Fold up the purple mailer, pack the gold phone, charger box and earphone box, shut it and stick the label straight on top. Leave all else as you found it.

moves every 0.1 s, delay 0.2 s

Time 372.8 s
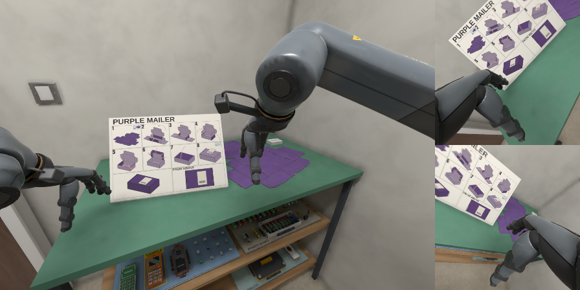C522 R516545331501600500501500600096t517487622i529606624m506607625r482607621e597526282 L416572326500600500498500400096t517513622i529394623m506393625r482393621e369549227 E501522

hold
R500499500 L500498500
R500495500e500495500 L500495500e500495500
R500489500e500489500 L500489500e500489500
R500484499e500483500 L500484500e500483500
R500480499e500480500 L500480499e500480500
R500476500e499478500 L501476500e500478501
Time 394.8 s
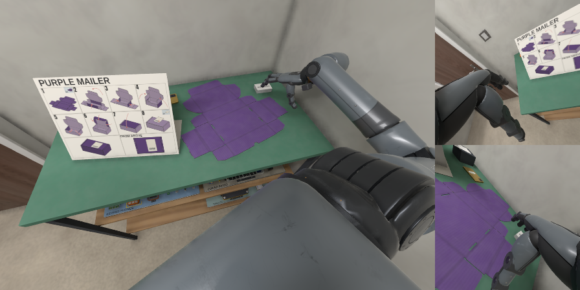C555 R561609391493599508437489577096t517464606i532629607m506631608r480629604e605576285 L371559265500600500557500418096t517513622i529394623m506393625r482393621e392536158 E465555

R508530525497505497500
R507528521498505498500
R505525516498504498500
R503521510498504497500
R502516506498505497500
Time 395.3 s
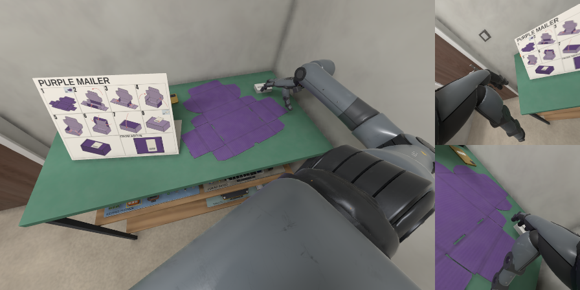C555 R565623402497600503443496582096t517464606i532630607m506631607r479631604e600577295 L371559265500600500557500418096t517513622i529394623m506393625r482393621e392536157 E465555

R501509502
R500503500
R500500500500500500500
hold
R500500500
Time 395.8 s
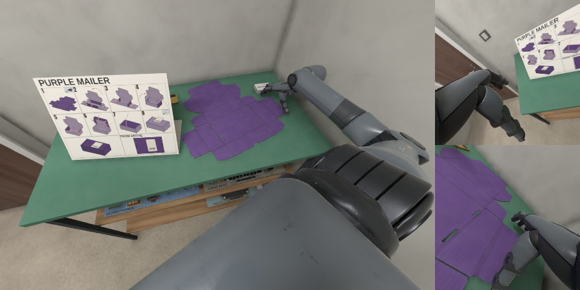C555 R566630406500600500448500585096t517464606i532630607m506631607r479631604e598578298 L371559265500600500557500418096t517513622i529394623m506393625r482393621e392536158 E465555

R499509500
R499519500
R499520500
R499515501
R499508500
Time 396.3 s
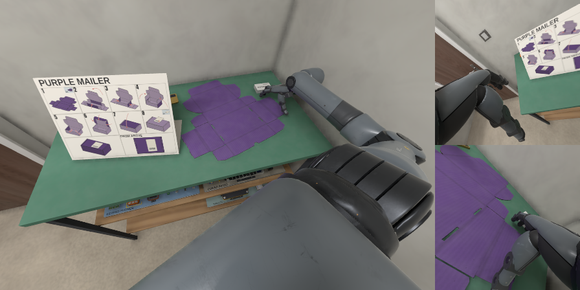C555 R566634406500600500448500585096t517463606i532630607m506631607r479631604e597580299 L371559265500600500557500418096t517513622i529394623m506393625r482393621e392536158 E465555

hold
hold
Rm500497502
hold
hold
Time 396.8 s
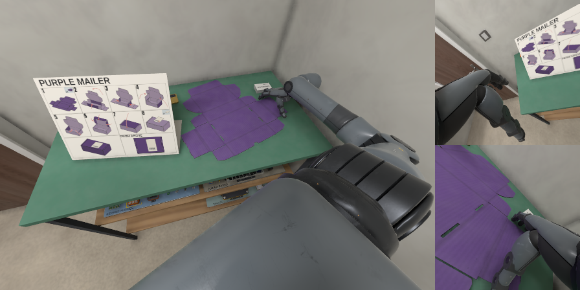C555 R566637406500600502448499585096t517463606i532630606m506633606r479631604e596582299 L371559265500600500557500418096t517513622i529394623m506393625r482393621e392536158 E465555

R501503499498499499500t500499500m500497503
Rm500496503
Rt500501501i500498502m500495504r500498502
R500504499t500505505i499493507m500491508r501492507
Rt500510508i499488510m500486511r501487510
Rt500510508i499488509
R501506498m500491505r501494504
R502507498i500495503m500490506r500497502
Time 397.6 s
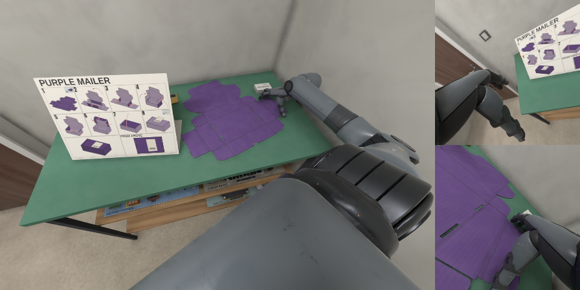C555 R566637407500600502448498585096t517467610i531626611m506631610r480624610e596581299 L371559265500600500557500418096t517513622i529394623m506393625r482393621e393536158 E465555

R502507498t501500500m500490505r500499500
R502506498t500500499
R502506497t500501500i500495502m500495501
Rt500506503i500494503m500494501r500501500
R502505497t500507505m500494502
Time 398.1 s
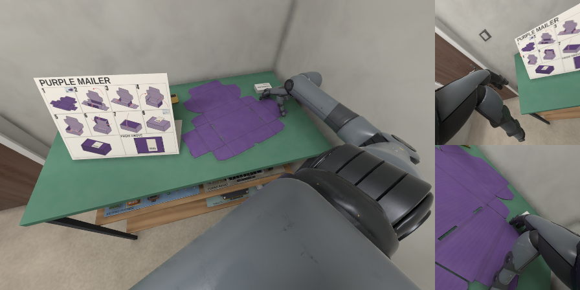C555 R566636407500600503447498585096t517469612i531621615m506627614r481618614e596581299 L371559265500600500557500418096t517513622i529394623m506393625r482393621e393536158 E465555

Rt500506504
Ri500493503r500499500
R501505499
hold
R501505498
hold
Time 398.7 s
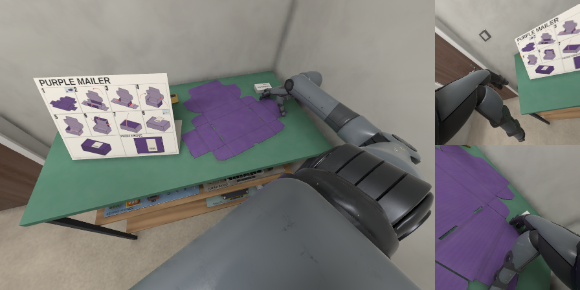C555 R566635407500600502447498585096t517471614i531620615m506625614r481619613e596581299 L371559265500600500557500418096t517513622i529394623m506393625r482393621e393536158 E465555

R502505498
hold
R502505497
R504505490
R507505481
R509505475498501500500t499503502r500501500
R509504474
R508504474
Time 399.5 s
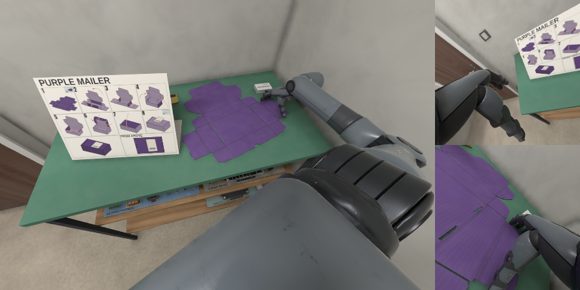C555 R567635403500600502447499585096t517472614i531620615m506625614r481618613e598580296 L371559265500600500557500418096t517513622i529394623m506393625r482393621e393536158 E465555

R507504475
R507504475
R506504474
R504504473498501499500
R503504474
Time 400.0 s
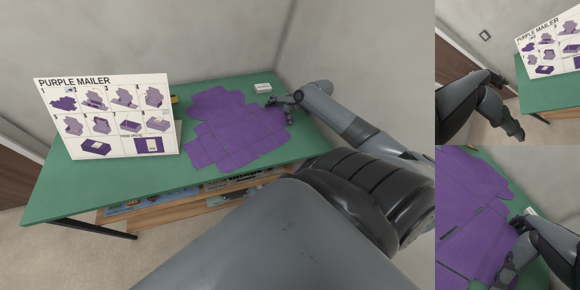C555 R570635391500600501448499586096t516472615i531620615m506624615r481619613e603580284 L371559265500600500557500418096t517513622i529394623m506393625r482393621e393536158 E465555

R500504475t501503501m500497501r500499500
R496504475
R496504482
hold
Rr500501500
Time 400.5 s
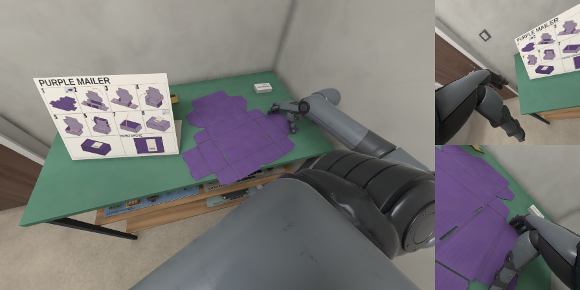C555 R571635378500600501449499586096t516473614i531620615m506623615r481619614e606580271 L371559265500600500557500418096t517513622i529394623m506393625r482393621e392536158 E465555

Rt500502501i499493504m500497501
R500501501500500500500t500504502m500496502
Rt500503502r500499500
hold
Rm500499501
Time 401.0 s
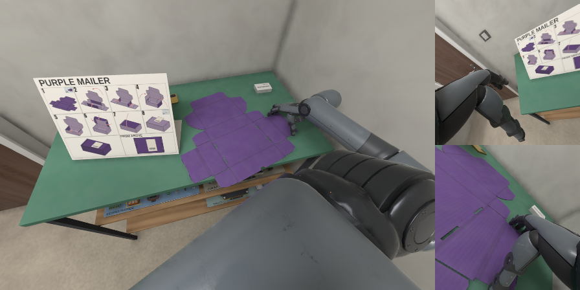C555 R570635377500600501450499586096t516474616i530619616m506620616r481619613e606579270 L371559265500600500557500418096t517513622i529394623m506393625r482393621e393536158 E465555

Rr500501500
R500500500500500500500i500494503
hold
Ri500496501r500499500
R501502500t500504502i500497501m500499501
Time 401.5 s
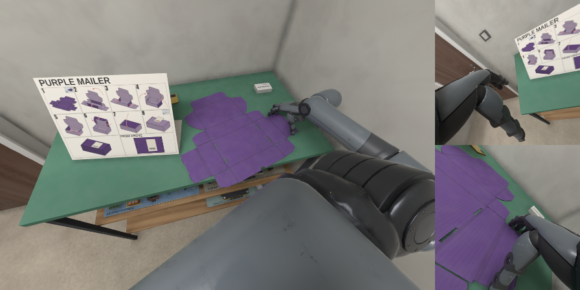C555 R570634377500600502450499586096t516476617i530615618m506618617r481619613e606579270 L371559265500600500557500418096t517513622i529394623m506393625r482393621e392536158 E465555

R500500500500500500500t500505502
Rt500506503i500497502
Rm500499500
Ri500498501r500501500
Rt500507502m500497502
Rt500503501i500500499m500499500r500502499
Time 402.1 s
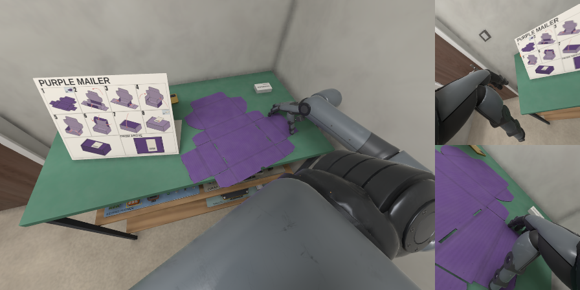C555 R570634377500600502450498586096t517479619i530613619m506617618r481618613e606579270 L371559265500600500557500418096t517513622i529394623m506393625r482393621e392536158 E465555

Rt500494497i501509495m500507496r499506495
Rt500485490i501511492m500511492r499510492
Rt501483488i502516488m500512491r499510492
Rt501487489m500510492
Rt501494494
Rt500498497r500501499
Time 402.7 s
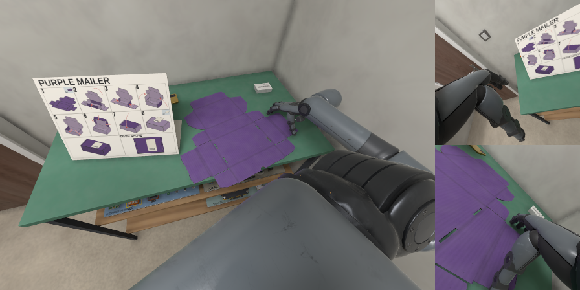C555 R570634377500600502450499586096t517467610i531625610m506627611r480629606e606579270 L371559265500600500557500418096t517513622i529394623m506393625r482393621e392536158 E465555

hold
R501493499498500500500
R502483498
R501473498
R500468498
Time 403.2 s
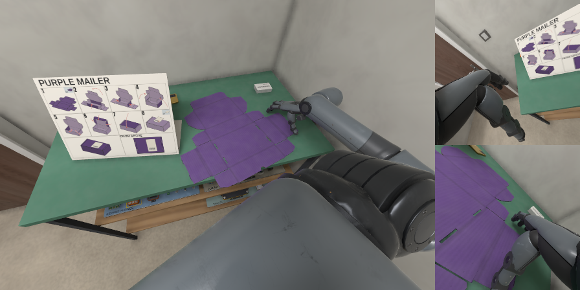C555 R570632376500600500450500586096t517464607i532630606m506631607r480631604e606579270 L371559265500600500557500418096t517513622i529394623m506393625r482393621e392536158 E465555

R500475499
R500488500
hold
hold
hold
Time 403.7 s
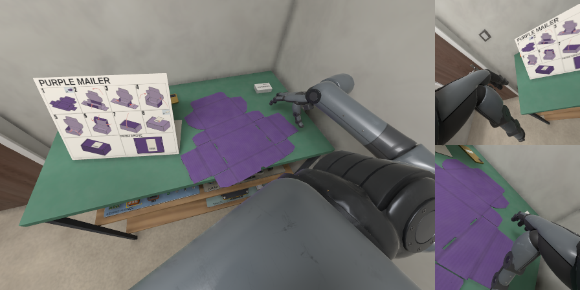C555 R570621376500600500450500586096t517464607i532630606m506631607r480631604e608575270 L371559265500600500557500418096t517513622i529394623m506393625r482393621e393536158 E465555

hold
L498502498
L495505497
L491509495500499499500e500511497
L488513493500499498500e500516496
L487518492500499498500e501519495
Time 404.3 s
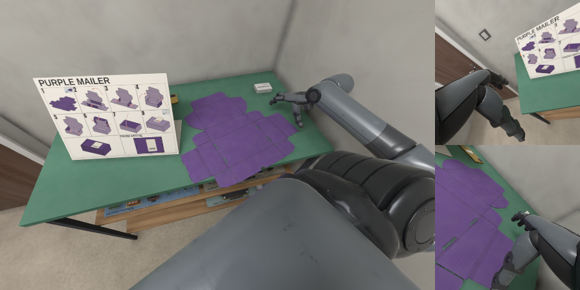C555 R570621376500600500449500586096t517464607i532630606m506631607r480631604e608575270 L370560265500600500557500418096t517513622i529394623m506393625r482393621e393537157 E465555

L486523492500499498500e501524495
Re500500500 L487527492500500497500e501528497
L489532494500502496500e502533497
L493538498500503496500e502536500
L498543503501504495500e502539505
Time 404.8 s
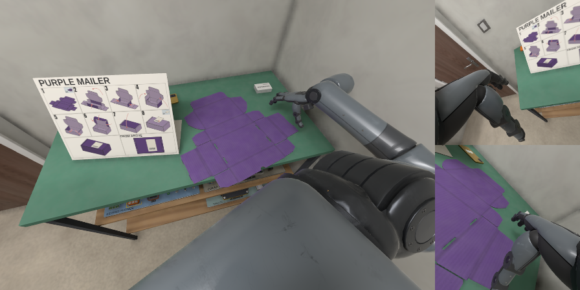C555 R570621376500600500449500586096t517464607i532630606m506631607r480631604e608575270 L363572260505600500558497418096t517513622i529394623m506393625r482393621e393548155 E465555

L504547509501506495500e502542510
L512550515500509494500e502545514
L521550523501512494500e503546520
L531549532502514495500e504546525
L542547539502517496500e504544531
